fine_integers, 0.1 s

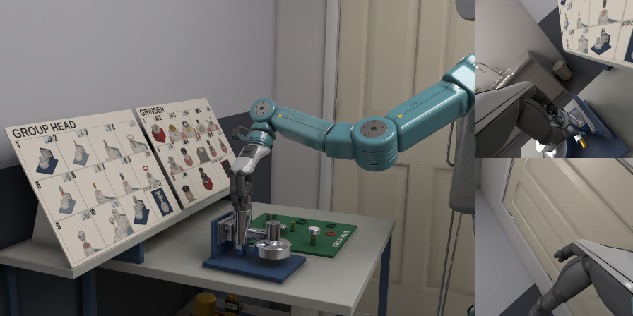R 311 -464 362, 94 33 -1, 32 -89 32, 96, tips 15 -12 123, 21 106 124, 4 106 125. L 453 597 148, 0 0 -100, 24 -97 0, 25, tips 16 -19 125, 16 -74 126, 7 -44 74. Base. Camera -304 1555 485, 62 -76 -19, -78 -63 1
31109,-46354,36230,-21105,-7325,-22017,9600,1502,-1200,12308,2122,10562,12425,404,10632,12533,45262,59709,14787,-31189,-3769,0,2503,1562,-1852,12459,1555,-7353,12607,663,-4356,7407,0,0,0

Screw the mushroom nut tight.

31112,-46365,36228,-21100,-7329,-22019,9600,1500,-1198,12309,2123,10560,12426,403,10630,12534,45262,59709,14787,-31290,-2815,0,2001,1562,-2252,12459,1555,-7153,12507,664,-4357,7419,-2,18,1
